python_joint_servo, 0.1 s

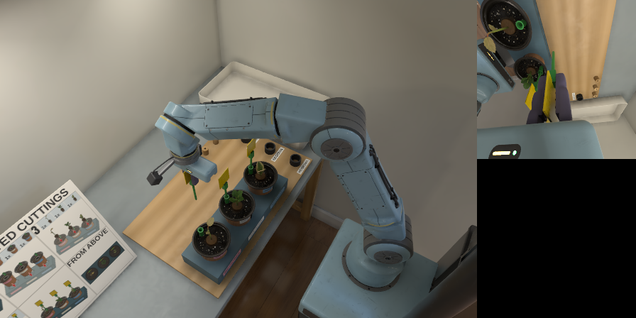R joints -21 22 0 83 -25 88 85, 541 188 1049, 2 2 -100, 100 1 2, 11. Torso joints 413. Base. Camera 114 556 1797, 37 -50 -78, -83 -55 -4
arm.servo_j([-0.364, 0.386, 0.007, 1.440, -0.445, 1.537, 1.476])
arm.gripper.move(0.011)
torso.move(0.413)
base.move(0.000, 0.000, 0.000)

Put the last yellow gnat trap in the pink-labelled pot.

arm.servo_j([-0.437, 0.350, 0.023, 1.490, -0.442, 1.521, 1.570])
arm.gripper.move(0.000)
